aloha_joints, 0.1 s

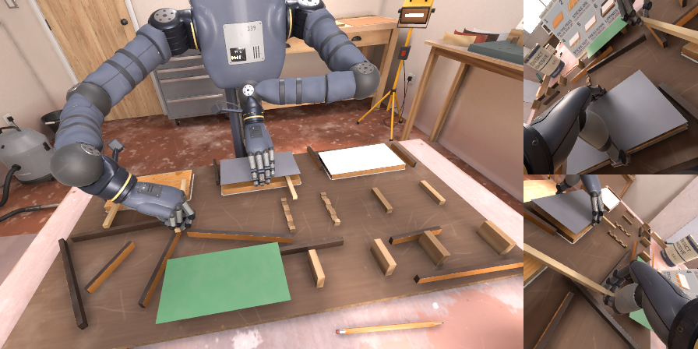R joints 62 44 -61 67 104 -77 -73, 588 -258 71, 1 1 -100, 5 100 1, 7, tips 15 37 124, 23 58 126, 6 59 124, -10 43 56, -22 42 51. L joints 68 13 -99 117 28 -97 102, 405 -45 41, 1 -1 -100, -100 5 -1, 96, tips 15 20 118, 21 -114 119, 4 -114 121, -12 -113 118, -28 -107 101. Torso joints 634. Base. Camera 974 -116 482, -77 12 -63, 21 98 -6
[1.184, 0.224, -1.724, 2.050, 0.484, -1.686, 1.786, 1.00, 0.015, 0.020, 0.118, 0.021, -0.114, 0.119, 0.004, -0.114, 0.121, -0.012, -0.113, 0.118, -0.028, -0.107, 0.101, 1.084, 0.769, -1.060, 1.174, 1.811, -1.350, -1.272, 0.07, 0.015, 0.037, 0.124, 0.023, 0.058, 0.126, 0.006, 0.059, 0.124, -0.010, 0.043, 0.056, -0.022, 0.042, 0.051, 0.634, 0.000, 0.000, 0.000]

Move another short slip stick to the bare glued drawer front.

[1.184, 0.224, -1.725, 2.051, 0.484, -1.687, 1.786, 1.00, 0.015, 0.018, 0.119, 0.021, -0.111, 0.120, 0.004, -0.113, 0.121, -0.012, -0.113, 0.118, -0.028, -0.107, 0.101, 1.009, 0.916, -1.033, 1.306, 1.851, -1.341, -1.289, 0.00, 0.018, 0.057, 0.116, 0.021, 0.046, 0.121, 0.006, 0.051, 0.120, -0.010, 0.042, 0.056, -0.021, 0.041, 0.052, 0.634, 0.000, 0.000, 0.000]
